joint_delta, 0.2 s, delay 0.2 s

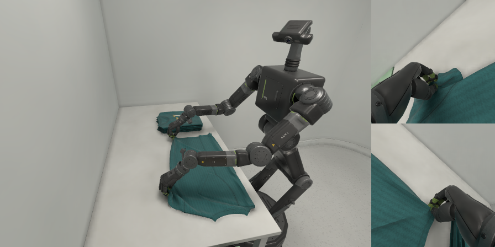R joints 23 24 -17 81 20 -57 14, 564 -284 34, 7 0 -100, 100 1 7, 0, tips 12 49 120, 23 54 125, 3 58 126, -12 50 122, -27 52 109. L joints 44 7 -27 47 11 -48 20, 656 169 18, 4 0 -100, -100 0 -4, 0, tips 17 -44 121, 27 -55 125, 4 -56 124, -12 -52 122, -28 -54 109. Torso joints 391. Base. Camera 704 867 784, -17 -86 -48, -98 19 0

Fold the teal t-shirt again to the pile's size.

R486504505521490510507501t508527483i496479489m502488494r500500500l500500500 L475520503593486451518500t504469481i492519491m500510496r500500500l500500500 B500500500
